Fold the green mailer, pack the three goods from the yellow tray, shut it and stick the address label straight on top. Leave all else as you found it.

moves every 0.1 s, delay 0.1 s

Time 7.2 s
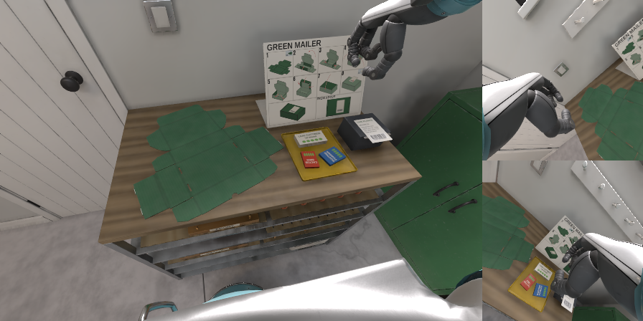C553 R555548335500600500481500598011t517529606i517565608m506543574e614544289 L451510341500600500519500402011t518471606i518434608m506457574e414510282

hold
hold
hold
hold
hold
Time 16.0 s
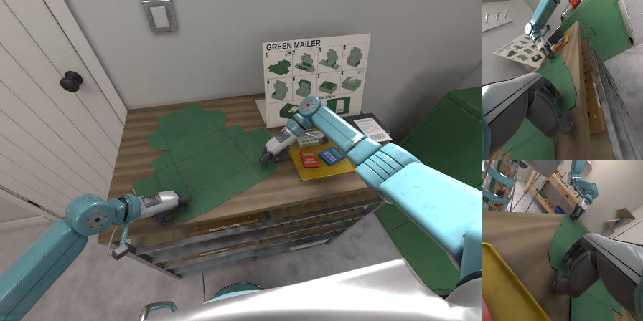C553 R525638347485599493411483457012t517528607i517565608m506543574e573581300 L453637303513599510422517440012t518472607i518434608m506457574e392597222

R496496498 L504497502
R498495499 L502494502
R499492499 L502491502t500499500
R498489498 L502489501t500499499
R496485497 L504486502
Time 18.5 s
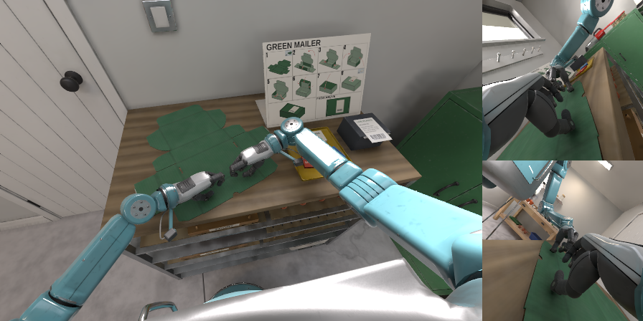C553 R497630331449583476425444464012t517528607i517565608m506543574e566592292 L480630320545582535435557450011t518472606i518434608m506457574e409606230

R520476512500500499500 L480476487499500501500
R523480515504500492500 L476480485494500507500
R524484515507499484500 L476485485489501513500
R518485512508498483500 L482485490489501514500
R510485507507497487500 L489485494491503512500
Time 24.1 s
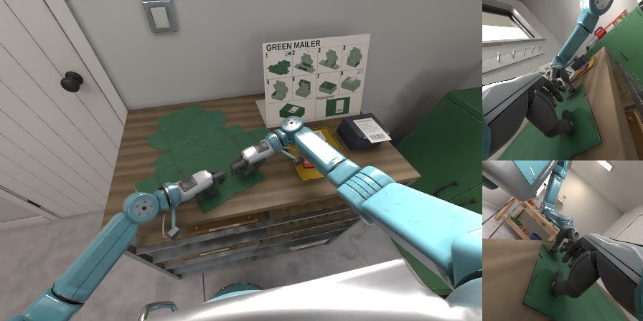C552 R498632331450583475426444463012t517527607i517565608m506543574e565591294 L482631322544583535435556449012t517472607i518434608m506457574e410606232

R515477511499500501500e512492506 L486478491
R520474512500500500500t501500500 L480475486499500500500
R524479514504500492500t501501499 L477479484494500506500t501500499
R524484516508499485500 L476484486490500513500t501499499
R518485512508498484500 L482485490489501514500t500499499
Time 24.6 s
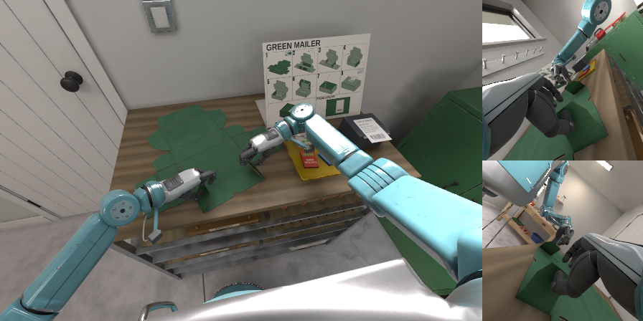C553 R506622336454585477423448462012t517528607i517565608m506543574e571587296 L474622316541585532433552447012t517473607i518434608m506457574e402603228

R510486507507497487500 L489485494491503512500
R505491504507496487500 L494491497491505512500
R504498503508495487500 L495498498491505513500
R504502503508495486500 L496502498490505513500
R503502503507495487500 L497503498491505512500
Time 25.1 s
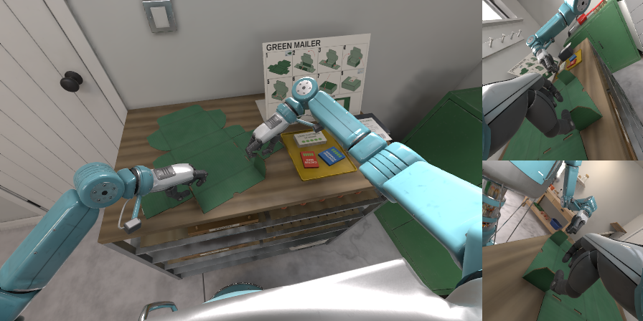C553 R512618340479597488416475452011t518528606i517565608m506543574e575580300 L467618311520597514420525445012t517472606i518434608m506457574e397598237

R502501502504497492500 L498502499494503508500
R501501501502499497500
hold
hold
R500507499 L500506500501500499500
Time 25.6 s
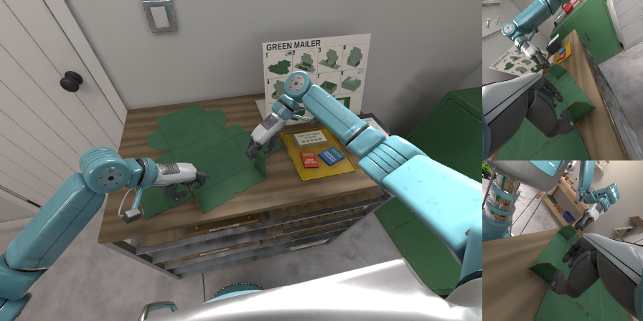C553 R514618341492599494416490447011t518528606i517565608m506543574e574578302 L465619310509599505416510447012t517472606i518434608m506457574e398595244

R500513500 L500512499
R500515500 L500514499
R500512500 L500512500
R500508500 L500507500
hold
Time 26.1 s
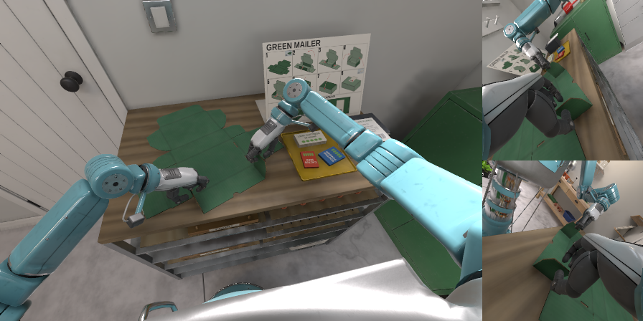C553 R514624341491599494416490447011t518528606i517565608m506543574e573579301 L465623310509599506416511447012t517472606i518434608m506457574e398596242

hold
Rt500503500i500497500 L500500500t500498500i500503500
Rt500505500i501495500 Lt500495500i500505500
Li500505500
Ri501495500 Li500505500
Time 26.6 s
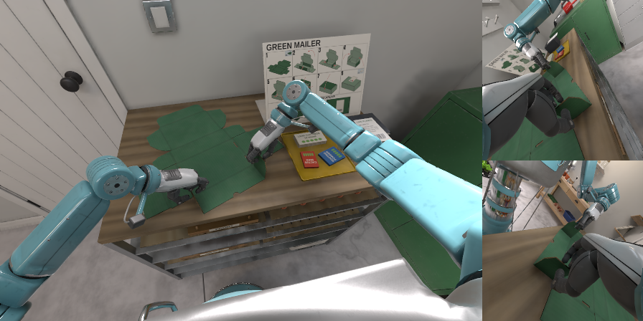C553 R514624341491599494416490447006t518532606i518562608m506543574e573579301 L465624310510599506416511447007t517469606i518438608m506457574e398597241

Rt500502500i500495500 Lt500498500i500505500
Ri500495500 Li500505500
Rt500502500i500495500 Lt501498500i501505500
Rt500503500i501495500 Lt501497500i501505500
Rt500503500i501495500 Lt500497500i501505499
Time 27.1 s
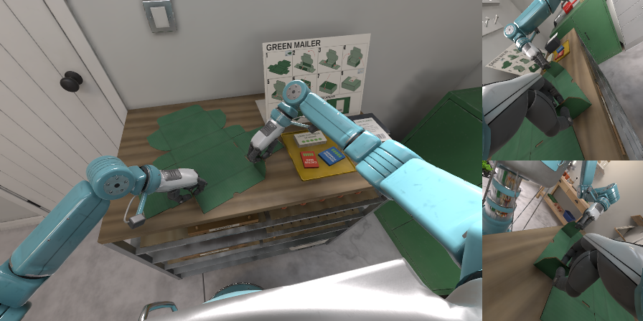C553 R514624341491599494416490447000t518535606i519555608m506543574e573579301 L465624310510599506416511447000t518465606i519445608m506457574e398597241

Rt500503500 Lt499497500
Rt500499500i500499500 Lt500499500i500501500
Rt500501498i500498498m500500499 Lt500500499i500502499
Rm500500497 Lt500499498i500503498m500500497
Rt500503498i500497498 Lt500497498i500504498
Rm500500497 Lm500500497
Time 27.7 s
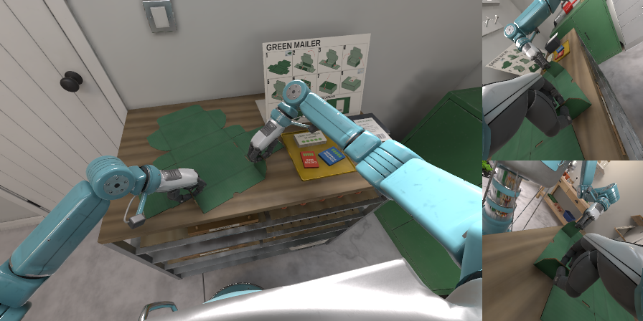C553 R514624341491599494416490447000t517536606i519552608m506543573e573579301 L465624310510599506416511447000t518464606i519448608m506457573e398597241

R500500499t501505499i501496498m500500497 Lt501495498i501504498m500500497
R501500498t501511495i502491494m500500497 L500500499500501500500t501489495i502509494m500500497
R501500496500501500500t502517490i503485489m500500497 L500500498t502483490i503515489m500500497
R501500493500502500500t503518488i504483487m500500497 L500500495500502500500t503481488i504517487m500500497
R502500490500502500500t503519488i504482487m500500497 L499500493500502500500i504518486m500500497
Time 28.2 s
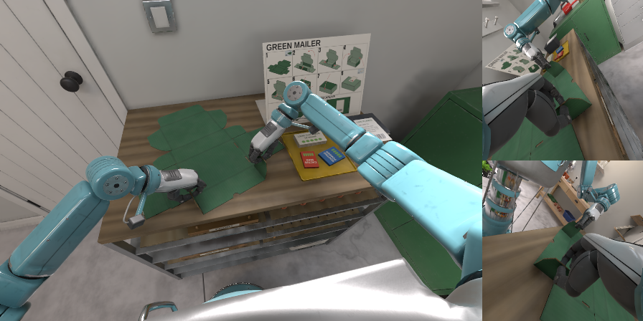C553 R514624340491599494416490447000t518538606i519552608m506544568e574580300 L465624310510599506416511448000t518462606i519449608m507456568e398597241

R503500485500503500500m500500497 L499500490500503500500m500500497
R503500482500504500500 L498500489500504500500
R503500479500504500500i504482486m500501498 L498500487500504501500m500499498
R502500476499505500500 L497500485500505501500
R502501474499505500500e523506484 L497500483500506500500
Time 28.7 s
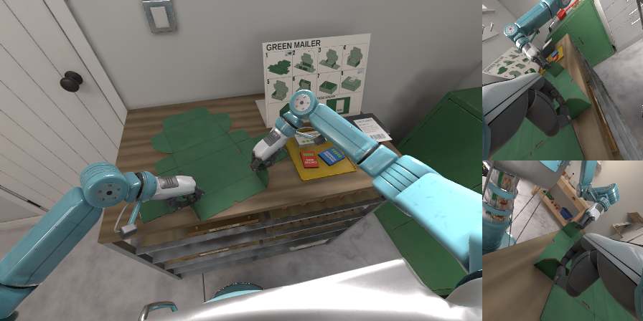C553 R515624331491599495412490453000t518538606i519551608m506544564e581584294 L465624304510599506412511453000t518462606i519449608m507456564e395596238

R502500472500506500500 L496500482500506500500
R502500470500506500500 L496500482500506500500
R501500469500506500500 L495500481499506500500
R500501469499506500500 L495500481499506500500
R499501469499506500500 L494500481500506500500
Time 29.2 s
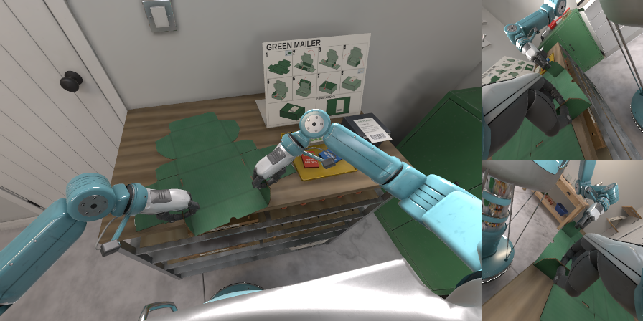C553 R516624316491599496408490463000t518538606i519551608m506545563e593587285 L462624294511599504408511463000t518462606i519449608m507455563e390594233

R499501470500506500500 L494500482500506500500e493496488
R499501471500506500500 L494500483500506500500
R498501473500506500500 L494500484500506500500
R497500475499505500500 L493500485500506501500
R497500477499504500500 L494500487499505500500
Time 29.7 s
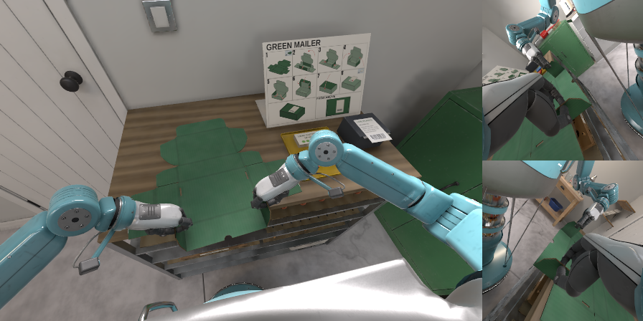C553 R515624301490599497404490473000t518538606i519551608m506545563e601588275 L459624285511599504404512474000t518462606i519449608m507455563e386591226

R497500480500504500500 L495500489499504500500
R498501484500503500500 L496500491500503500500
R498500488500502500500 L497500492500502500500
R499500491500502500500 L497500495500502500500
R499500495t502515491i503486490 L498500497t502485491i503514490
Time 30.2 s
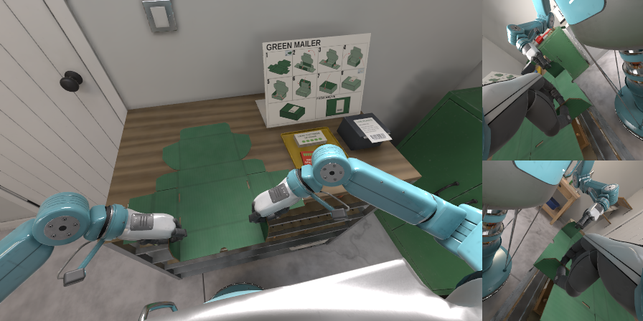C553 R513624292490599497403489479000t518538606i519551608m506545563e604589270 L457624280511599503403512479000t518462606i519449608m507455563e382588223

R500501498t501505497i501495497 Lt501495497i501505497
Rt500499500i500501500 Lt500501500i500499500
Rt500498500 Lt500502500
Rt500498500i500502500 Lt500502500i500498500
Rt500497500i500502500 Lt500503500i500498500
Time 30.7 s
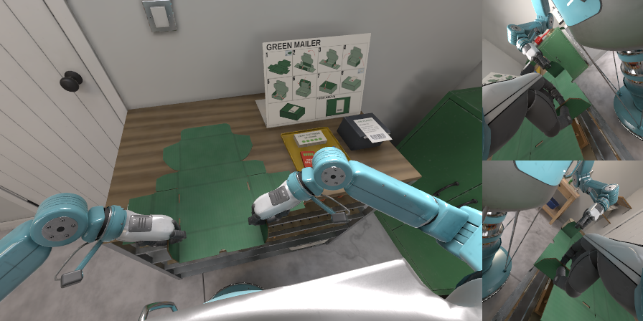C553 R513624291490599497403489480000t518536606i519552608m506545563e604589269 L457624279511599503403512480000t518464606i519448608m507455563e382587222

Rt500495500i499507500m500500502 Lt500505500i499493500m500500502
Rt499491501i498513500m500499506 Lt499509500i498488500m500501505
Rt499493500m500499507 Lt499506500m500502507
Rt500498500i499506500m500499507 Lt500502500m500501507
R500499500m500500505 L500499500m500500505
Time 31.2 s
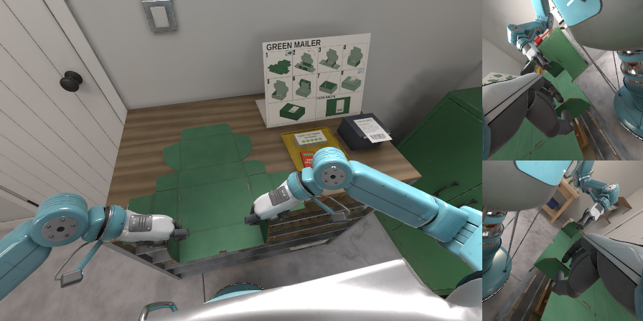C553 R513624291490599497403489480012t517527606i518565608m506543570e604589269 L457624279511599503403512480011t517472606i518436608m507457569e382587222

R500494500 L500494500m500499503
R500488500 L500489500m500499502
R500483500m500500501 L500484500
R500481500 L500482500
R500488500 L500487500
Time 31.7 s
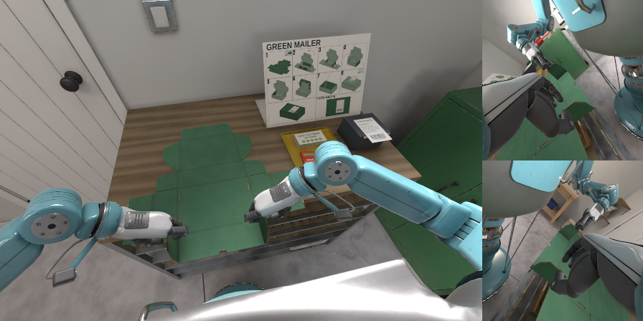C553 R513619291490599498403489480011t517529606i517566608m506543574e604588271 L457619279511599503403512480011t518472606i517435608m507456574e381586223

hold
R500500500
hold
B499500500
R500500500 B490500501
B476501503
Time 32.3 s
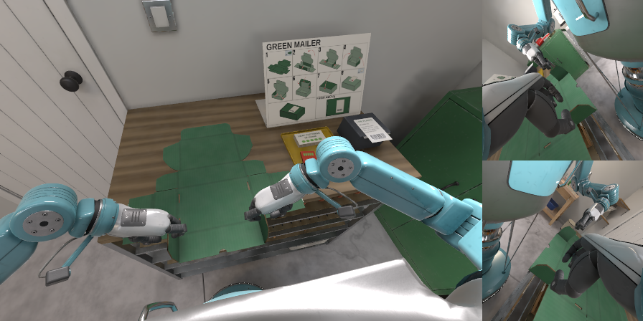C553 R513617291490599497403489480011t518529606i517566608m506543574e604587272 L457616279511599502403512480011t518472606i517435608m507456574e381585225

B464503504
B461503503
B471502502
B488501501
hold
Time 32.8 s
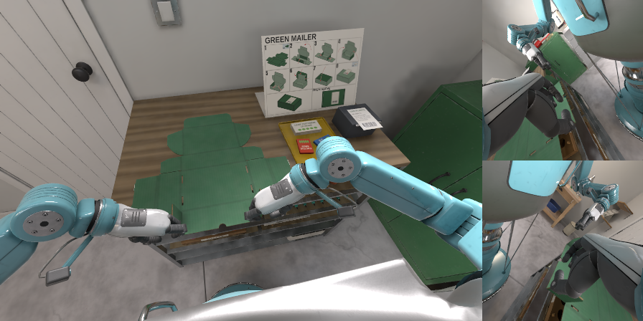C552 R513617291490599498403489480011t518529606i517566608m506543574e604588274 L457616280511599503403512480011t518472606i517435608m507456574e380585227

hold
hold
hold
hold
hold
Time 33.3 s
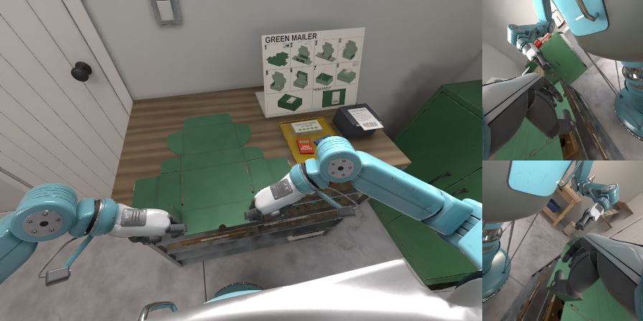C553 R513617291490599497403489480011t518529606i517566608m506543574e604587272 L457616279511599503403512480011t518472606i517435608m507456574e380585225

hold
hold
R499500521500502501500 L492500519500499499500
R499500542500504501500 L484501539500497499500
R499502552499504501500 L480502549500496499500
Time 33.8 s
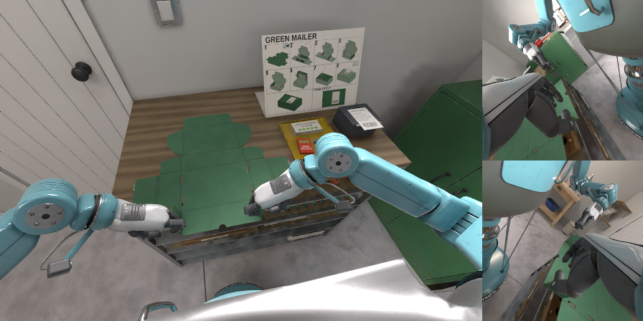C553 R513617297489599498402489482011t518529606i517566608m506543574e604587274 L454616285512599503403512479011t518472606i517435608m507456574e381585226

R500505551499504502500 L481504548500496499500
R501507550500504502500 L481505546501496499500
R503508550501504501500 L481506546501496499500
R503508550501504501500 L481507547501496499500
R503508550501505501500 L482507548501497500500
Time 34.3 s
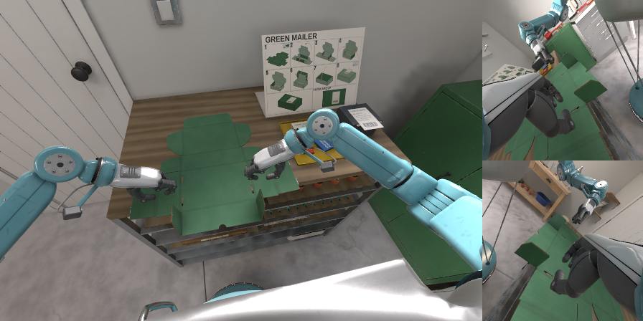C553 R514620323486599497402486489011t518529606i517566608m506543574e596587282 L445619310514599504405515472011t518472606i517435608m507456574e385586239

R504509550501505501500 L482507547501497500500
R504509550500504501500 L482508547501496500500
R504511549500504501500 L481511546501496499500
R505513548501504501500 L482515545501496499500
R505520544501505501500 L484523539501495500500
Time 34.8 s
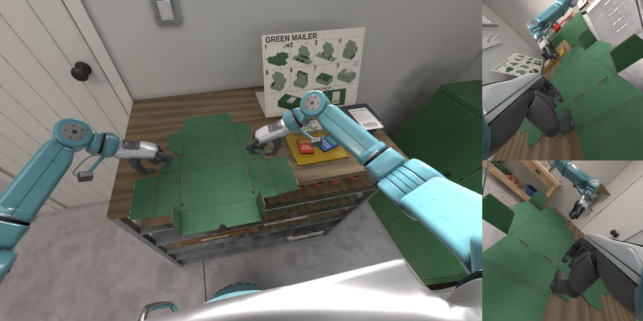C553 R516625349484599498401484496011t518529606i517566608m506543574e584585293 L435624334516599505407517467011t518472606i517435608m507456574e394585256

R504525537501506501500 L488528531501495500500
R502518521 L492521518
R501507508 L497509506
R501501501501501499500 L499501500500499501500
hold
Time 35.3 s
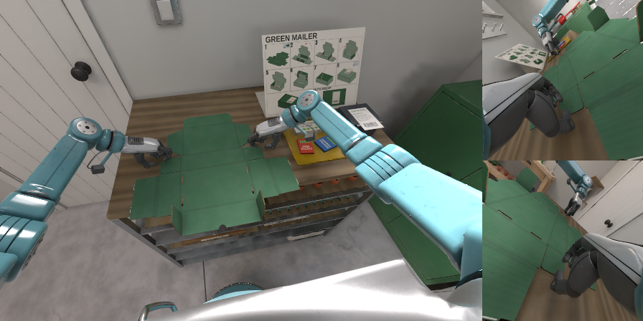C553 R517633362482598500402482501011t518529606i517566608m506543574e573581299 L431632345516598507409518463011t518472606i517435608m507456574e403582267

hold
hold
hold
R500507499 L500507500
R500513500 L500513500
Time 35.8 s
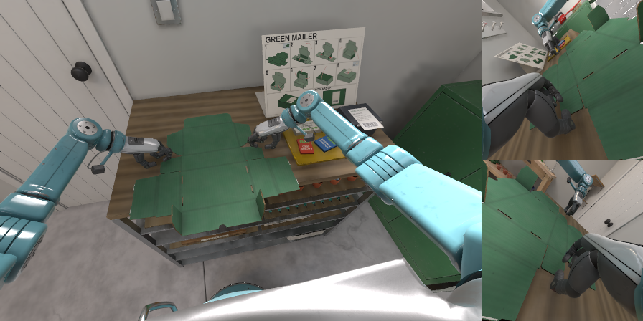C553 R517633362483599500402483502011t518529606i517566608m506543574e573582299 L431633345516599507409517462011t518472606i517435608m507456574e403582266

R500513500 L501513500
R499508500 L501509500
R499507499 L501507500
R500506500 L501506500
R500504500
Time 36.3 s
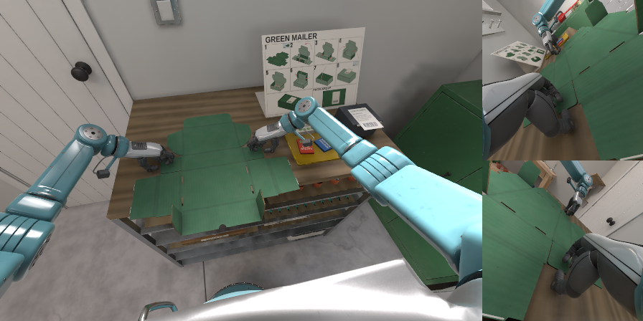C553 R517638362483598500402483502011t517529606i517566608m506543574e571583299 L431638346516599507409517462011t518471606i517435608m507456574e405583267

hold
R500504500t500499501 Lt500501501
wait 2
R497502500 L503502500t500501502
R495500499 L505499501
R493499499t500499501 L507499501
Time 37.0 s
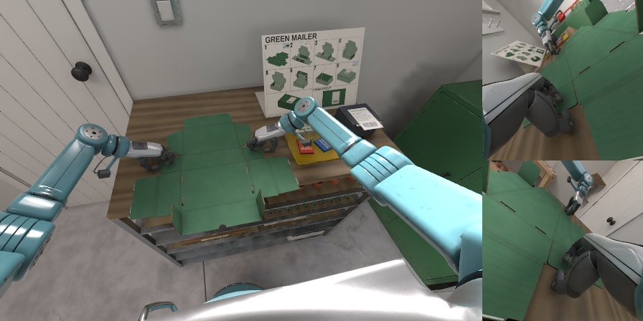C553 R516638362483599500401483502011t517529606i517566608m506543574e571583299 L432637346515599507409517462012t517472606i517435608m507456574e405583267

R493499499t500499501 L508499501
R494497499 L506498501
R495495499 L506495501
R495492499 L506491501t501498499
R494488498t501503498 L506488501t501497497
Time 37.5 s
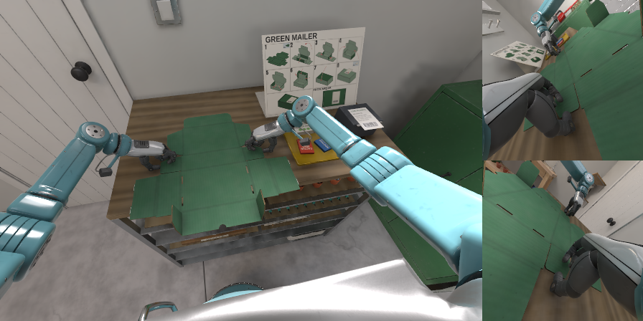C553 R515637361483599500401483502015t517525609i517566608m506543574e571583299 L433636346515599506409516462015t517475609i517435608m507456574e405583267

R492484498t501504497 L508485501t501496497
R489482498 L511482502t501495496
R485481497t501506496 L516481503t501494496
R481483496500500502500t501507497 L520483504501500498500t501493496
R477486495500500506500t501507497 L523486504502500494500t501493497
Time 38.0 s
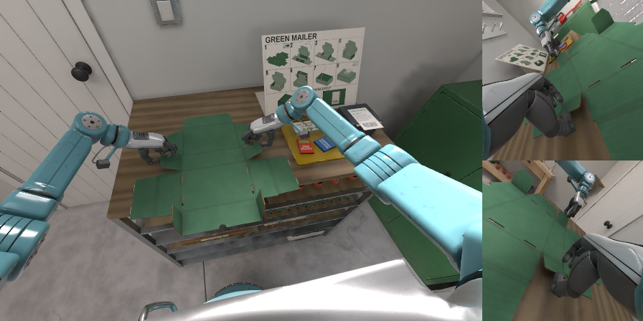C553 R512628361483599501401483502014t517526606i517566608m506543574e572582300 L437627347515599507409517462014t517474606i517435608m507456574e403582267

R475490495500500511500t502506498 L524490505504500490500
R473493495500500517500 L525495506506500485500t501496500
R472496495500500520500 L527497506508500481500t501499502
R474501495500500520500t500499502 L526502506508500481500t500502503
R477505496500500518500t500497503 L523506505507500484500t499504504
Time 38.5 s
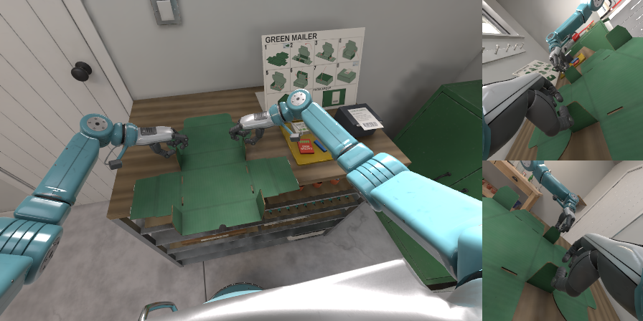C553 R498621358459591501409459502006t519534602i517566608m506543574e569585297 L450621349538591516416541465006t519466602i517435608m507456574e407586266

R479509496500500513500t499496504 L521508504505500488500t499504504
R481510496500500509500t499497504 L519510503503500492500t499504504
R483512496t499497503 L517512503502500496500
R484513497 L516514504
R487514498t500498501 L513515503t500502501
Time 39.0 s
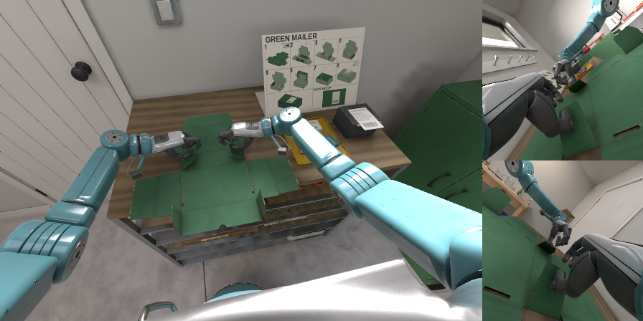C553 R487626356444583501417444502011t518529607i517566608m506543574e561590295 L461626351552583522424556468011t517472608i517435608m507456574e416590267

R489515498t500498501 L511515502t500501500
R492515499 L508514502
R495511499t500499500 L504511501t500500499
R503498501t500500499 L498500499
R509487502 L491488498
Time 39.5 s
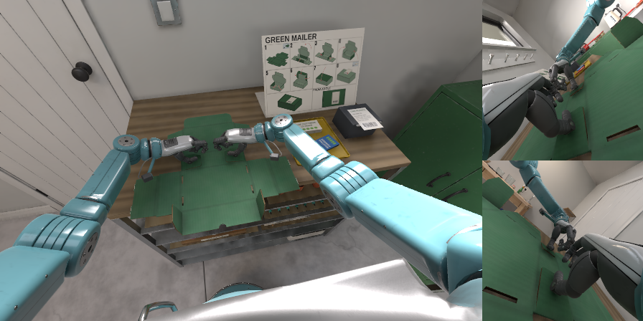C552 R483631356444583501417444502013t517527608i517566608m506543574e555589296 L465631353551583522423556468012t517472607i517435608m507456574e420589270

R518477504t500501499 L482478497
R524475503500500499500e525497501 L476475494500500500500e477497492
R528480505500500491500e527491506 L473480494496500508500t500499499
R528483507500500484500 L472483495493500515500
R521476505500500488500 L479476497495500512500
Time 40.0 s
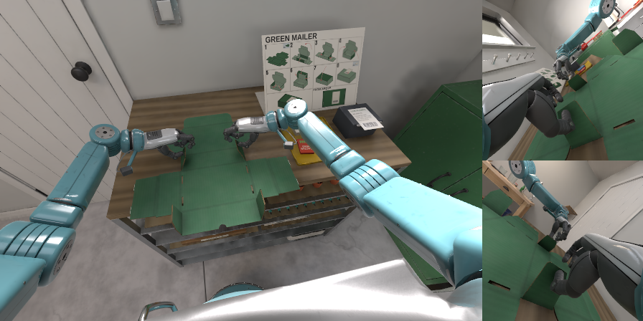C553 R495621358452587501413452502012t517528607i517566608m506543574e566588295 L454621350545587519419548466012t517472607i517435608m507456574e411588266

R512469502500500495500 L488470498
R505478500 L496478498
hold
L500499501
L500500501
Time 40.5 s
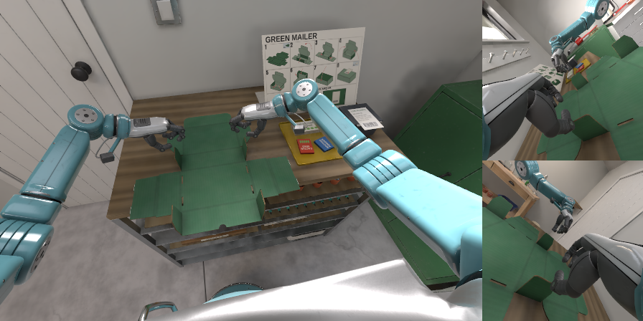C553 R500612359459591501409459502012t517528607i517566608m506543574e572584298 L449612349538591516416541465011t517471606i517435608m507456574e404584266

hold
hold
Lt501503504i499496505m499500504
Lt501513514i498484515m499498520
Lt501524518i500471516m498478542
Lt500532512i502468508m497445544
